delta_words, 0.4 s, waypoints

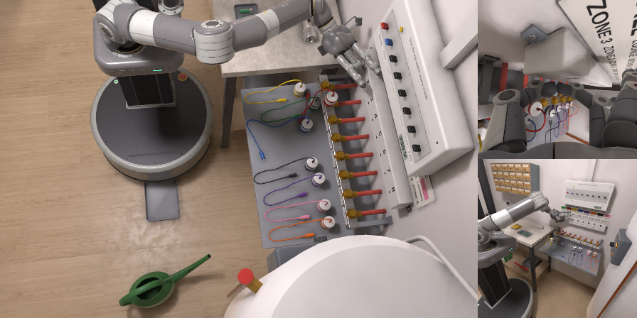R 478 1343 754, 63 54 -56, 9 -77 -64, 0, tips 0 -13 158, 30 119 162, 0 7 160, -30 118 162. Base. Camera 1597, 6 95 31, 100 -6 0

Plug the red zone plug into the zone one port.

R right 7 down 1 away 1t500505497i500493505m500490494r500493505 B500500500
